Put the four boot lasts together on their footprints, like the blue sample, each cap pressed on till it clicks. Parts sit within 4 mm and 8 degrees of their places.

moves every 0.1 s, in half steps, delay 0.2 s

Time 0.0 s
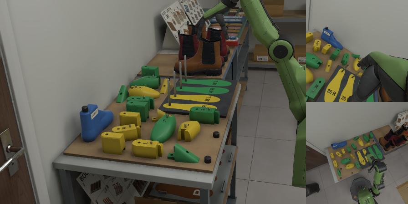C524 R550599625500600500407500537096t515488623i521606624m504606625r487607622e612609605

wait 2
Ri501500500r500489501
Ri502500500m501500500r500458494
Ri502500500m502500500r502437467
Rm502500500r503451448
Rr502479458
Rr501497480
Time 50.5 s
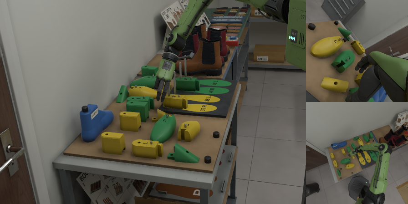C524 R493653605472596505482500402068t515505624i524588626m507588625r490540566e549552644

B500500578
B500500575
B500500569
B500500561
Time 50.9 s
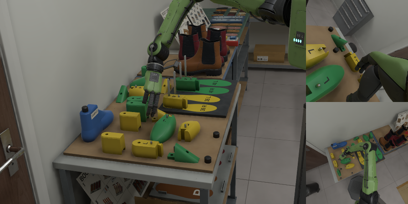C524 R483653572472596498505500400068t515505624i524588626m507588625r490540566e528552622

B500500551
B500500540
R500500502 B500500527
B500500514
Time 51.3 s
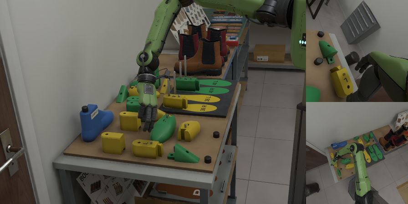C524 R480653546472596493522500402068t515505624i524588626m507588625r490540566e517551605

R501500504
hold
R500500502
hold
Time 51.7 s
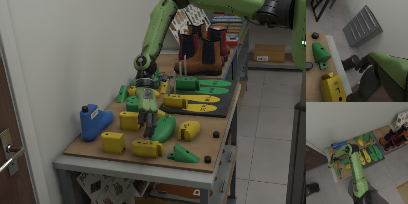C524 R480653541473596492526500403068t515505624i524588626m507588625r490540566e516552602

hold
R502506502502510498500t500501500m500499500
R507514503501522496500t500506500i500498500m500497500r500500499
R509516504501530494500t500501500i500501500m500499500r499500500
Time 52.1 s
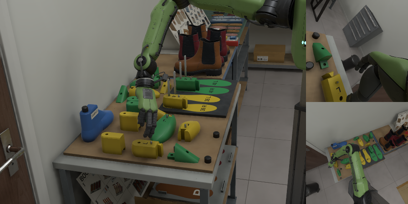C524 R480653541473596493525500403068t515505624i524588626m507588625r490540566e516552603

R509516502500536492500i500499500r500500501
R507516503502538491500r500500501
R509514502500538492500
R509512504498536492500
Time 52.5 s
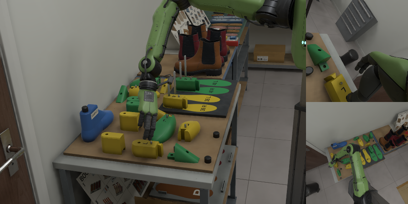C524 R482657542477597499502500400065t515507624i524587626m507587625r490540566e517554604

R507512505499536494500
R507508505499528496500
R505506503499518496500i500501500
R502502502500510498500
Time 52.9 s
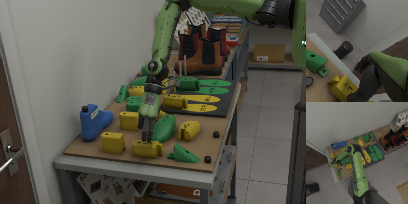C524 R484659543482598505476500403065t515507624i524587626m507587625r490540566e517555606

hold
hold
R500500500
R500510500e500510500
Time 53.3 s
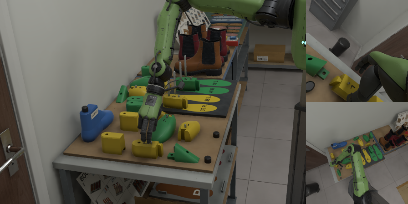C524 R484660544484599505470500405066t515507624i524588626m507587625r490540566e518555606

R500526500e500526500
R500542498e500540500
R500552498e500546500
R500556498e500548500
R500552498e500546500
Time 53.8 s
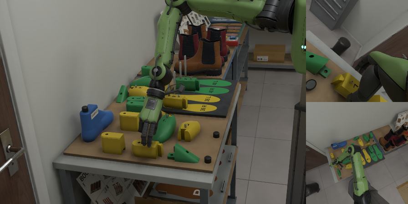C524 R484666544484599505470500405066t515507624i524588626m507587625r490540566e518563606

R499542496e500544500
R499526496e500528500
R499508496
hold
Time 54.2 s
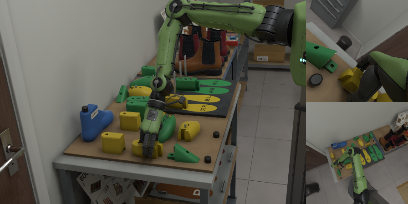C524 R484676544484599505470500405066t515507624i524588626m507587625r490540566e518572606

hold
hold
Rt500501500m500499500
Rt500505500i500496500m500495500
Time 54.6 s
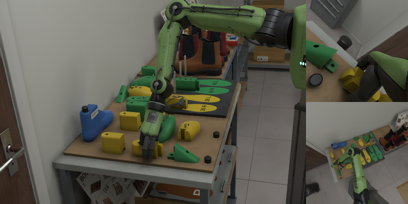C524 R484676544484599505470500405066t515507624i524588626m507587625r490540566e517571606

hold
Rt500505500i500496500m500495500
R500500500t500504500i500496500m500495500
Rt500504500i500495500m500495500
Rt500504500i500495500m500495500
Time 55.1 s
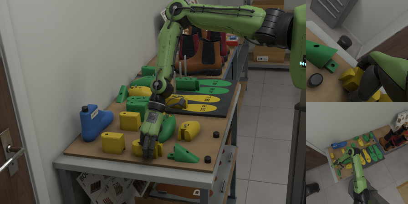C524 R484676544484599505470500405055t515512624i524583626m507581626r490540566e517571606

Rt500504500i500495500m500499500
Rt500499500i500495500
Rt499500500i500499500m500498500
Rt501520496i499491498m499489497r500500498
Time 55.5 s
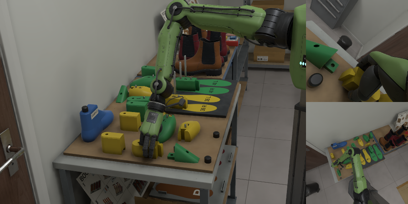C524 R484676544484599505470500405049t515514625i524578626m507579626r490540566e517571606

Rt503538489i498483496m499482494r500500497
Rt505548482i498477494m499477491r500500497
Rt505546483r500500497
Rt504547482i498475493m499475491r500500497
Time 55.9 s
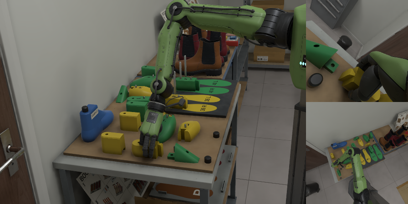C524 R484676544484599505470500405045t515516624i523576625m506577625r490540564e518572606

Rr500500497
Rr500500497
hold
R500496500r500501497
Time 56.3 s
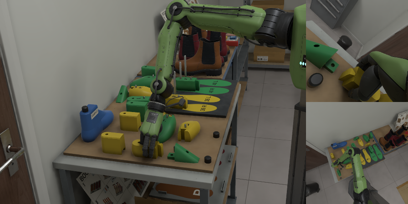C524 R484676544484599505470500405045t515516624i524576625m505577625r490540560e518572606

R500486500e500488500
R500474500e500474500
R502460500r500501499e500464500
R502448500e500454500
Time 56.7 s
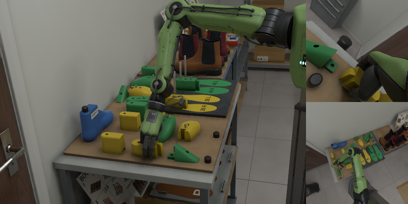C524 R484675544484599505470500405045t515516624i524576625m505577625r490541557e518569606

R502438500e500452500
R502440500r500501499e500452500
R503444504e500454500
R503446506e500454500
